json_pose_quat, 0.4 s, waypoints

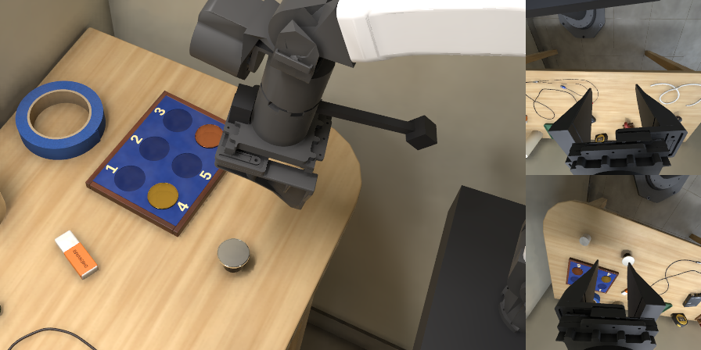R 335 -320 130, 13 2 -99, -12 99 1, 50. L 309 302 194, 0 -2 -100, 0 100 -2, 75. Camera 261 104 790, 15 -53 -84, -94 -34 5
{"right": {"position": [0.335, -0.320, 0.130], "rotation": [0.067, -0.061, 0.996, 0.007], "gripper": 0.050}, "left": {"position": [0.309, 0.302, 0.194], "rotation": [0.002, 0.002, -1.000, 0.011], "gripper": 0.075}}

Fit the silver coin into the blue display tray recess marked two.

{"right": {"position": [0.382, -0.269, 0.070], "rotation": [0.106, -0.069, 0.992, 0.006]}}
